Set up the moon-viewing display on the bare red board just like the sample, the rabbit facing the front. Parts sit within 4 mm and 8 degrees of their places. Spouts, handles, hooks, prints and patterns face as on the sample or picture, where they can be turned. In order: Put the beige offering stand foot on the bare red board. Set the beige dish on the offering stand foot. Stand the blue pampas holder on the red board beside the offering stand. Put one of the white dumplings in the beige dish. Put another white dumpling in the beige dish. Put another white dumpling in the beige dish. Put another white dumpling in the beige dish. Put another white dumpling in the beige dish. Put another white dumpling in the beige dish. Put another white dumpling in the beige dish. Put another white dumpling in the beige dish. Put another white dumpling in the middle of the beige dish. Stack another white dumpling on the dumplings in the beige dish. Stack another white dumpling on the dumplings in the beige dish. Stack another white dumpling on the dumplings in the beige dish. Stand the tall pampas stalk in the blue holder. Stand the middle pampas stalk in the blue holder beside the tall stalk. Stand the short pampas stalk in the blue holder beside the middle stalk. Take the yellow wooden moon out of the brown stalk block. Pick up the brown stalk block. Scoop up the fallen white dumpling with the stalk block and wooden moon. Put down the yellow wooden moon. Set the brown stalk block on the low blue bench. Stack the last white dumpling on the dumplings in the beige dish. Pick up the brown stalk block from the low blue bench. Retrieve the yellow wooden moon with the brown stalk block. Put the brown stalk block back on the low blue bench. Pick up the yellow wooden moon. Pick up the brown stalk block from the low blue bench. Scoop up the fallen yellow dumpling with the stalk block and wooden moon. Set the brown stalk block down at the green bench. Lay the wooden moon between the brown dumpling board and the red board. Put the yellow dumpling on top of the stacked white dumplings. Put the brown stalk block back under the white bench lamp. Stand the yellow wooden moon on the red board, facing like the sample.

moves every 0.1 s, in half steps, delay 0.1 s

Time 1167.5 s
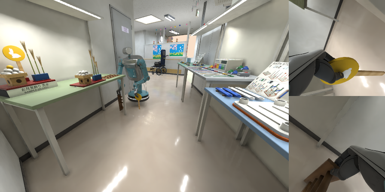C522 R378674703500600501413500549006t515533624i519554625m505554624e374599751 L471668664549586485529500596003t516466624i525449625m504446625e510602736

R499500506
R499502514495504495500
R498502520491506492500
R495502525490508490500
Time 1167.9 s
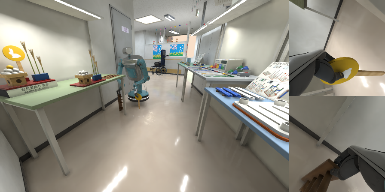C522 R378674705503600498414504551006t515533624i522553625m503555625e372599753 L471668664549586485529500596003t516466624i525449625m504446625e510602736

R496502528488510487500
R496504528488510487500
R496504528488510487500
R496504530488510487500
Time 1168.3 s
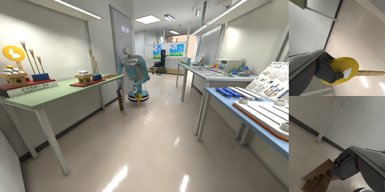C522 R377675710511599489419515556006t515533624i522553625m503554625e367601763 L471668664549586485529500596003t516466624i525449625m504446625e510602736

R496502530488510487500
R498504530488510487500t503531486i498480490
R498504530488510487500
R496504530486510487500
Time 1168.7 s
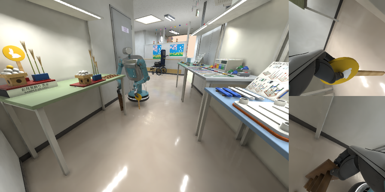C522 R377676716519596480425527560006t515533624i520553625m503554624e363602773 L471668664549586485529500596003t516466624i525449625m504446625e510602736

R496504528486508487500
R498504528488508487500e497500555
R498504530488510487500e509502559
R496504530486510487500e514500562
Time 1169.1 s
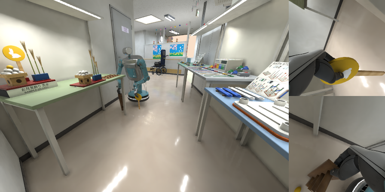C522 R377677722525592470432539562006t515532624i519553625m503554624e361602784 L471668664549586485529500596003t516466624i525449625m504446625e510602736

R496504530486510487500e514498560
R496504530488510487500e515496558
R498504530488510487500 Lt504473489
R498504530486510487500
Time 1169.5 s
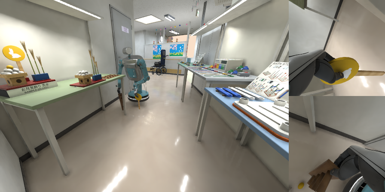C522 R376678728531586460441550563006t515532624i519553625m503554624e364602797 L471668664549586485529500596003t516466624i525449625m504446625e510602736

R496506530486510487500t502532486m502493496e504488550
R496506530486510487500e514490550
R498504530486510487500
R498504530486510487500
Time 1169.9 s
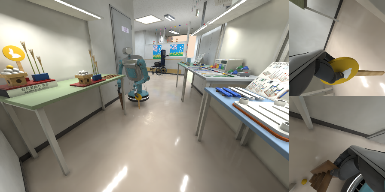C522 R375679734535579450451561562007t513532624i519552625m505554624e365600807 L471668664549586485529500596003t517466624i525449625m504446625e510602736

R498504530486510487500
R498506530486510487500
R498506530488510487500
R499504526488508487500
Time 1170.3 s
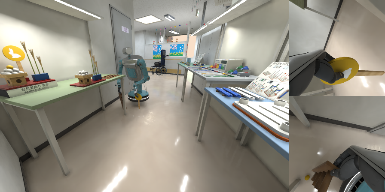C522 R375680739537571441461570560007t513532624i519552625m505554624e365596816 L471668664549586485529500596003t517466624i525449625m504446625e510602736

R498502522490506490500
R497502516491504492500
R500502510495504495500
hold
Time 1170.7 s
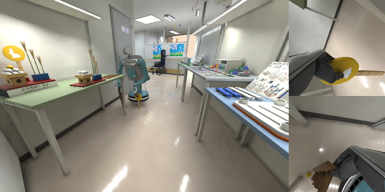C522 R375681743539565435468576557007t513532624i519552624m505554624e364592821 L471668664549586485529500596003t517466624i525449625m504446625e510602736

R500498502t505532485i500482491m499493497
hold
hold
R509506498498502498500
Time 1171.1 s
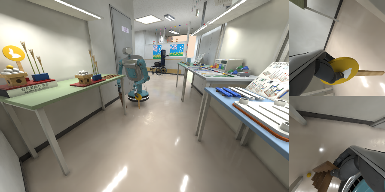C522 R375681744539565435468576557007t513532624i520552624m504555624e364592822 L471668664549586485529500596003t517466624i525449625m504446625e510602736

R515514495496506497500e529512496
R520520494496510497500e546516497
R521520496498510498500
R521522496498510498500
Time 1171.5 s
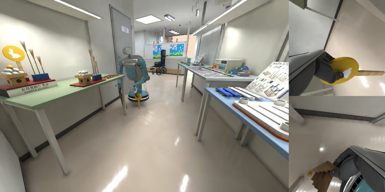C522 R378684743536564432472577558007t513531624i520552624m504555624e369594821 L471668664549586485529500596003t517466624i525449625m504446625e510602736

R522522494498510498500e540516492
R524522495496510497500e551516492
R524520495496510497500
R520516492498510498500
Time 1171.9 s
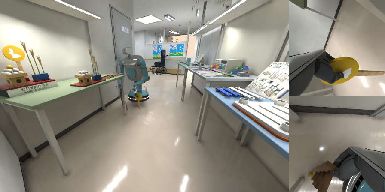C522 R382689741532563430477577559007t513531624i520552624m504555624e378597819 L471668664549586485529500596003t517466624i525449625m504446625e510602736

R517514487
R511508486498504498500
R509504487
R506500489
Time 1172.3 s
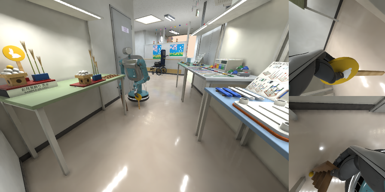C522 R385692739530563428481577560007t513531624i520552624m504555624e383600816 L471668664549586485529500596003t517466624i525449625m504446625e510602736

R506498491
R504498493
R504498491
R504500491
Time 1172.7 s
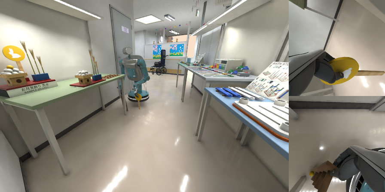C522 R386692737530563428481577560007t513531624i520552624m504555624e384600814 L471668664549586485529500596003t517466624i525449625m504446625e510602736

R504498491
R504498489
R506498489
R506498489
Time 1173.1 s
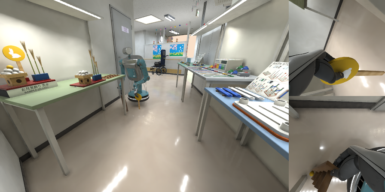C522 R387692734530563428481577560007t513531624i520552624m504555624e385601813 L471668664549586485529500596003t517466624i525449625m504446625e510602736

R504498491t506533485i499483492m501494498
R504500491
R504500491
R506498489
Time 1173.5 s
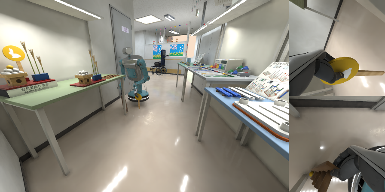C522 R388692732530563428481577560007t513532624i521552625m504555625e386602811 L471668664549586485529500596003t517466624i525449625m504446625e510602736

R506498489
R504498491
R504498491
R504498491
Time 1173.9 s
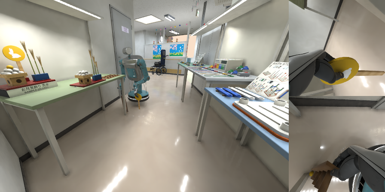C522 R389692730530563428481577560007t514532624i522552625m505555625e387603809 L471668664549586485529500596003t517466624i525449625m504446625e510602736

R504498491
R504500493
R503500495
R503498496
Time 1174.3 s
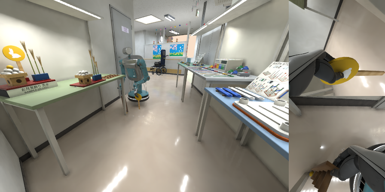C522 R390692728530563428481577560007t514532624i522552625m505555625e387603808 L471668664549586485529500596003t517466624i525449625m504446625e510602736

R503498496
R501498496
R501498496
R501498496
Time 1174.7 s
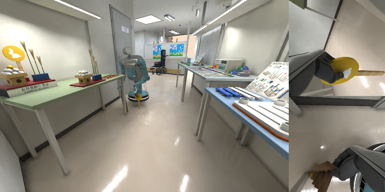C522 R391692728530563428481577560007t514532624i522552625m505555625e388603807 L471668664549586485529500596003t517466624i525449625m504446625e510602736

hold
R500500498
R502500498t506534485m500492497
R502498498
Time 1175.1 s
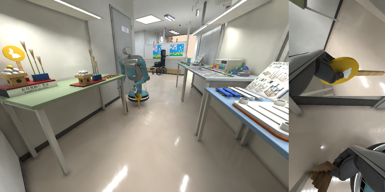C522 R391692727530563428481577560007t514532624i522552625m505555625e388604807 L471668664549586485529500596003t517466624i525449625m504446625e510602736

hold
hold
hold
R497498504 L502500500502496500500
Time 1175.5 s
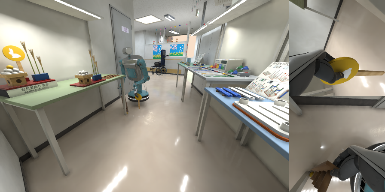C522 R391692727530563428481577560007t514532624i522552625m504555625e388604807 L471668664549586485529500596003t517466624i525449625m504446625e510602736

R494496509 L504504503504492501500e502502488
R493488513 L507508504505486503500e506502479
R493480515 L513510507507480504500e507504477
R493474513 L516512509509474504500e502504480
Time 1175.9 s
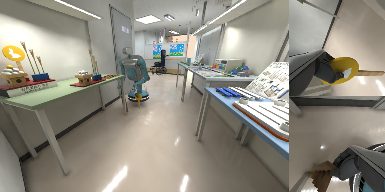C522 R390690729530563428481577560007t514532624i522552625m504555625e388603808 L472669665549587491522498598003t517466624i525449625m504446625e510602734

R494468511 L518516512511470504500e498506479
R494464509 L520516512511468506500e498504477
R496466511e514490521 L518516510511468506500e500504478
R496470507e523492517 L520514510511468504500e500504478
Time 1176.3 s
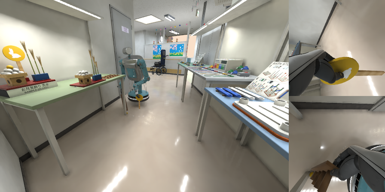C522 R389684731530563428481577560007t514532624i522552625m504555625e386601813 L476673668545589508500491600003t517466624i525449625m504446625e511603730

R497476505e518494512 L520516512511468504500e503504476
R495486503498496500500 L518516510511468504500e502502478
R498496500498494500500 L520516510511468504500e496502489
R497500495496490499500 L520516510511468506500e493502496
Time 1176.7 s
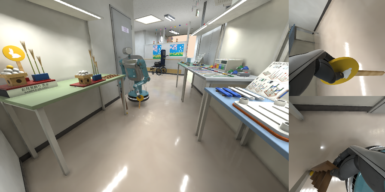C522 R388680732531563429480577560007t514532624i522552625m504555625e390600816 L480676671538589526477482596003t517466624i525449625m504446625e511604725

R495502493496486497500 L520516512511468506500e497502493
R494502491498480498500 L522516513511468504500e505500485
R494502491498478498500 L522516511511468504500
R494502489498476498500 L522516511511468506500
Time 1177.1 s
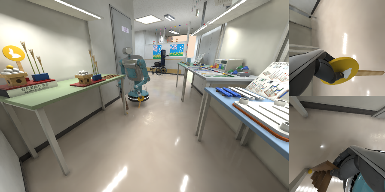C522 R387681731539563433473578557007t514532624i522552625m504555625e385601814 L484680674527587541457473586003t517466624i525449625m504446625e511604723

R494504489498476498500 L520516512511468506500
R494504489498478498500 L522518513511470506500e502500490
R494502489498478498500 L522516513511470506500e512498482
R494502489498476498500 L522516513511468504500e507498487
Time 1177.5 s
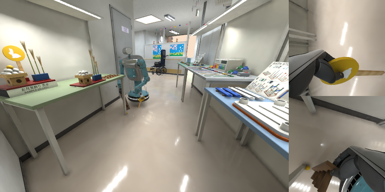C522 R387681729551562440465578552007t514532624i522552625m504555625e379602810 L488684677512584552440464571003t517466624i525449625m504446625e510604722

R494502489496476497500 L522516513511468504500
R494502489496478497500 L522516513511468506500
R494502489498478498500 L522518513511468506500
R494502489499478496500 L522518515511468504500
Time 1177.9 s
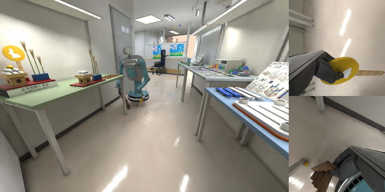C522 R386682726560562449457579545007t514532624i522552625m504555625e374602806 L492687680495580560426457552003t517466624i525449625m504446625e511604721

R494502489499476496500 L522518515511470504500
R494502489498476498500 L524516513511470506500e508500489
R494504489498478498500 L524516513511468506500e511498488
R494504489498478498500t506534484i498483492 L524518513511468504500
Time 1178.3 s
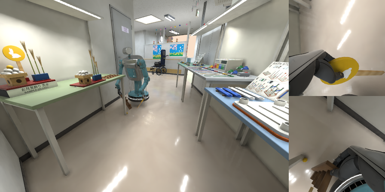C522 R385683724569561461451579537007t514532624i522552625m504555625e369603801 L496691684478574563419450530003t517466624i525449625m504446625e510604719

R495502487498478498500 L522518515511468506500
R496502487501478496500 L522518515511468506500
R496502487501478496500 L521516516511470504500
R496502489499478496500 L520516514509472504500
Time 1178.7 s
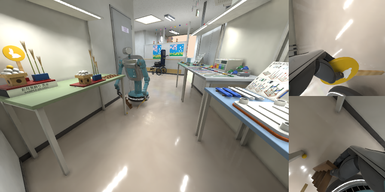C522 R384684722575560473447580529007t514532624i520553625m504555625e366603795 L500694687460567562417445506003t517466624i525449625m504446625e511604717

R494500491498482498500 L518514512507476504500
R495500493498488498500 L513510509505482503500
R499500496500492498500 L509504506504490501500
L504502503502496500500
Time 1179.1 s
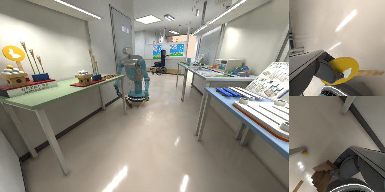C522 R384685721578560482444580522007t514532624i520553625m504555625e364603790 L503697689448563558419443489003t517466624i525449625m504446625e510604715

hold
hold
hold
B504500498
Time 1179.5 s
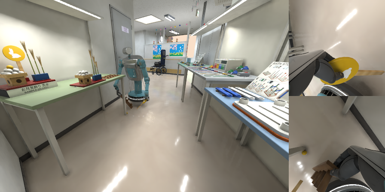C522 R384684721578560483444580522007t514532624i520553625m504555625e364603790 L503697689448563558419443488003t517466624i525449625m504446625e510604714

B516499491
B531497482
R498502500 B544496475
B551495471
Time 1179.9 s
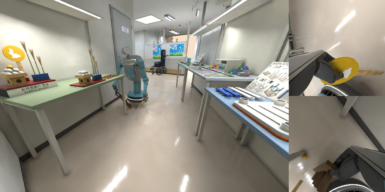C522 R376684717577560480445580524007t514532624i520553625m504555625e360603787 L494697681450563560418443491003t517466624i525449625m504446625e504604708

B551495471
B543496476
B530497483
B514499492
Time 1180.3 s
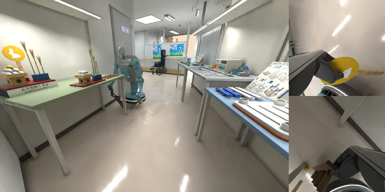C522 R357685708576560473447580528007t514532624i520553625m504555625e346603779 L472697662455563564418443498003t517466624i525449625m504446625e484604688

hold
hold
hold
hold
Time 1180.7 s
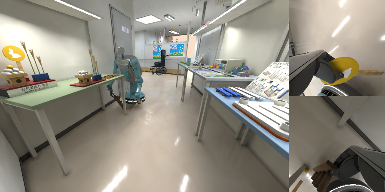C522 R355685707575560473447580529007t514532624i520553625m504554625e344603778 L470697661456563564418443499003t517466624i525449625m504446625e480604685

Rt505534485
hold
hold
R500502498 L498504500
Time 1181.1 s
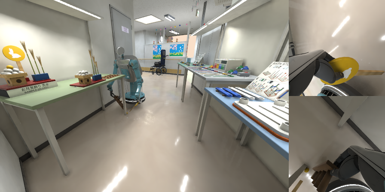C522 R355685707575560473447580529007t514532624i520553625m504555625e344603778 L470697661455563564418443499003t517466624i525449625m504446625e480604685

R503506496 L494508499
R504508493498498498500 L490512498
R504510489496498499500 L490514500
R506512489 L490516500
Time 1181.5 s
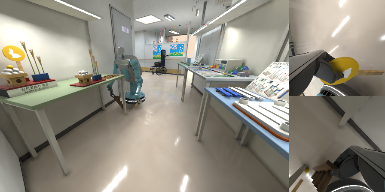C522 R356686706576560473447580528007t514532624i520553625m504555625e344603777 L468699661455563564418443499003t517466624i525449625m504446625e479604684

R506514491498498500500 L488518500
R504514489 L486518497
R506512489498498500500t504534484m500493497 L488518500
R506512491 L488516500500500502500
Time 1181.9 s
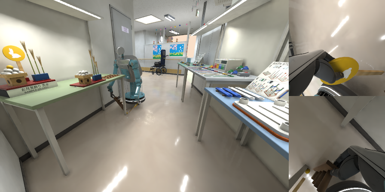C522 R357689704575560473446580526007t514532624i520553625m504555625e346604774 L466703661455563564418443499003t517466624i525449625m504446625e476605681

R506512491496498497500 L488516500
R506512489 L488518498
R504512489498498500500 L488518498
R504512489 L490518498
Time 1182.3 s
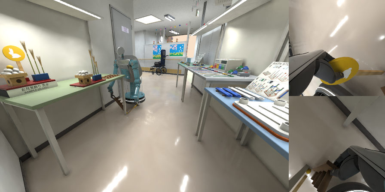C522 R358692702576559473446580524007t514532624i519553625m504555625e347604770 L463706661455562564418442498003t517466624i525449625m504446625e472605677

R506512489496500499500 L490516498
R505510493 L490514498
R503508495498498498500 L492510498
hold
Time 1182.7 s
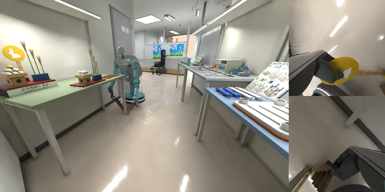C522 R359695700576560473445580523007t514532624i519553625m504555625e348605767 L461710660455562564418442499003t517466624i525449625m504446625e468605672

hold
hold
hold
hold
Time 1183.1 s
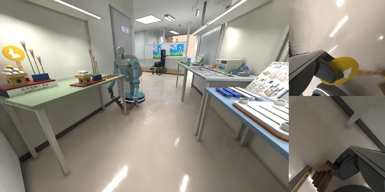C522 R359695699576560474445580522007t514532624i519553625m504555625e348605766 L461710660455562564418442499003t517466624i525449625m504446625e467604670

L502500502
hold
hold
L500500500
